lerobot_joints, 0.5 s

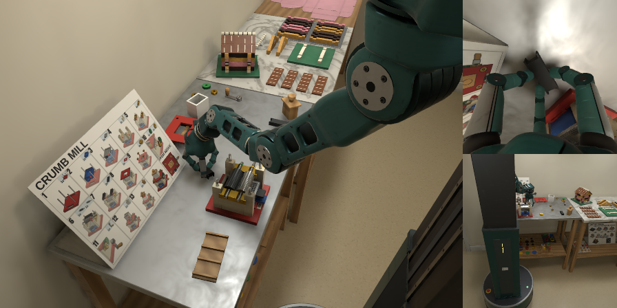R joints 35 29 51 30 -50 129, 520 -254 881, 0 -1 -100, -100 -5 0, 28, tips 0 -20 151, 23 14 153, -16 10 151. Torso joints 837. Base. Camera 130 437 1700, 28 -67 -69, -92 -38 0
{"j1.pos": 34.8, "j2.pos": 29.2, "j3.pos": 51.1, "j4.pos": 30.4, "j5.pos": -50.5, "j6.pos": 128.9, "grip.pos": 19, "thumb_x.pos": 0.0, "thumb_y.pos": -20.5, "thumb_z.pos": 150.5, "index_x.pos": 23.4, "index_y.pos": 13.5, "index_z.pos": 152.7, "middle_x.pos": -16.5, "middle_y.pos": 9.5, "middle_z.pos": 150.6, "t1.pos": 836.6, "forward.pos": 0.0, "left.pos": 0.0, "turn_left.pos": 0.0}

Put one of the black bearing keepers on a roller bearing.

{"j1.pos": 34.8, "j2.pos": 28.4, "j3.pos": 55.0, "j4.pos": 29.2, "j5.pos": -53.2, "j6.pos": 130.8, "grip.pos": 9, "thumb_x.pos": 0.0, "thumb_y.pos": -15.0, "thumb_z.pos": 148.3, "index_x.pos": 8.5, "index_y.pos": 4.6, "index_z.pos": 146.5, "middle_x.pos": -6.0, "middle_y.pos": 3.6, "middle_z.pos": 145.8, "t1.pos": 836.6, "forward.pos": 0.2, "left.pos": 0.0, "turn_left.pos": 0.0}
